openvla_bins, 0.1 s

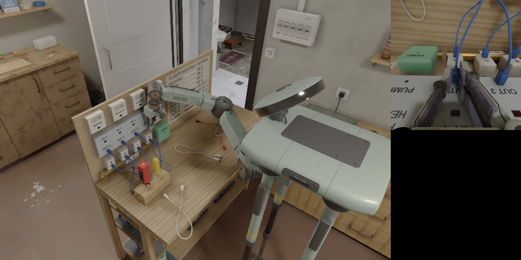R -246 -26 1512, -19 68 71, -61 48 -63, 13. Base. Camera 1919, 1 -79 -62

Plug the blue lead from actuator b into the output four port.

127 127 128 128 128 128 1 128 128 128
